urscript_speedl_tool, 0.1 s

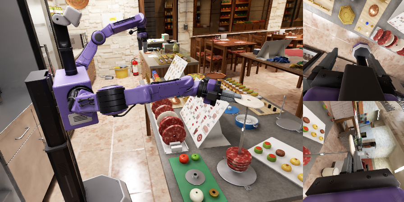R 321 317 669, 92 16 -37, 15 -99 -6, 8. L -81 236 1465, 0 100 0, 39 0 -92, 94. Base. Camera 693, -2 42 91, 100 6 0

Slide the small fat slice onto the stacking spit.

speedl(in_tool([0.000, -0.072, 0.014, 0.00, 0.00, 0.00]), a=5) # right
rq_move(255) # right
speedl(in_tool([0.000, 0.000, 0.000, 0.00, 0.00, 0.00]), a=5) # left
rq_move(0) # left
set_base([0.000, 0.000, 0.00])
